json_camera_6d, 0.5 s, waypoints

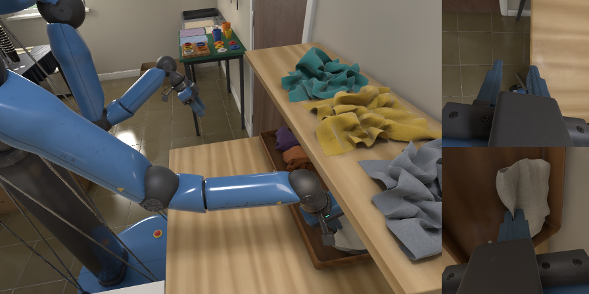R 314 212 660, 60 56 57, 79 -53 -30, 3. L -81 -154 1009, 53 65 54, -2 65 -76, 37. Base. Camera 668, -8 -76 -65
{"right": {"position": [0.314, 0.212, 0.660], "rotation": [-0.138, -0.632, 0.762, 0.790, -0.534, -0.300], "gripper": 0.003}, "left": {"position": [-0.081, -0.154, 1.009], "rotation": [0.845, -0.393, -0.364, -0.024, 0.652, -0.758], "gripper": 0.037}, "base": [0.000, 0.000, 0.000]}

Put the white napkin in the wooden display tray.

{"right": {"position": [0.279, 0.233, 0.671], "rotation": [-0.137, -0.632, 0.763, 0.887, -0.421, -0.188], "gripper": 0.001}, "left": {"position": [-0.081, -0.154, 1.009], "rotation": [0.845, -0.393, -0.364, -0.024, 0.652, -0.758], "gripper": 0.037}, "base": [0.000, 0.000, 0.000]}
